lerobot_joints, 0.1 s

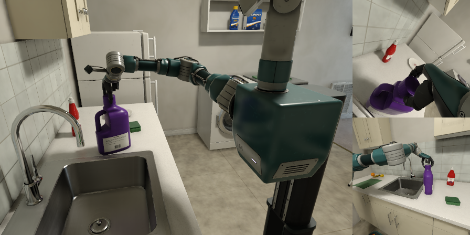R joints 123 79 -114 92 51 -93 84, 497 -574 444, 6 -12 -99, 24 -96 13, 50, tips 13 15 124, 24 79 125, 6 81 125, -10 42 56, -22 42 51. Torso joints 779. Camera 401 492 759, -19 -91 -38, -98 21 0
{"j1.pos": 123.1, "j2.pos": 79.4, "j3.pos": -114.5, "j4.pos": 91.9, "j5.pos": 51.4, "j6.pos": -92.7, "j7.pos": 83.8, "grip.pos": 52, "thumb_x.pos": 12.6, "thumb_y.pos": 15.4, "thumb_z.pos": 123.7, "index_x.pos": 24.1, "index_y.pos": 79.4, "index_z.pos": 125.2, "middle_x.pos": 6.4, "middle_y.pos": 80.7, "middle_z.pos": 124.8, "ring_x.pos": -9.9, "ring_y.pos": 42.0, "ring_z.pos": 56.1, "little_x.pos": -21.7, "little_y.pos": 41.7, "little_z.pos": 50.6, "t1.pos": 779.2}

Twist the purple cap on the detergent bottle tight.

{"j1.pos": 121.8, "j2.pos": 75.3, "j3.pos": -117.0, "j4.pos": 88.3, "j5.pos": 53.0, "j6.pos": -97.2, "j7.pos": 92.6, "grip.pos": 36, "thumb_x.pos": 18.2, "thumb_y.pos": 50.5, "thumb_z.pos": 114.3, "index_x.pos": 21.8, "index_y.pos": 60.2, "index_z.pos": 122.2, "middle_x.pos": 5.8, "middle_y.pos": 61.5, "middle_z.pos": 120.4, "ring_x.pos": -10.4, "ring_y.pos": 41.5, "ring_z.pos": 56.8, "little_x.pos": -21.3, "little_y.pos": 41.3, "little_z.pos": 51.4, "t1.pos": 778.4}
